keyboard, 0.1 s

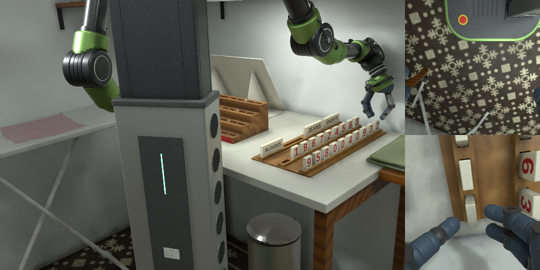R 610 461 1443, -3 100 4, -66 -5 75, 26, tips 0 -22 146, 12 21 147, -12 21 147. L -247 625 1281, 1 100 2, -42 3 -91, 126, tips 0 75 145, 12 -74 147, -12 -74 147. Base. Camera 1398, -2 33 94, 100 7 0

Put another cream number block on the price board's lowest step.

R> d1 f4
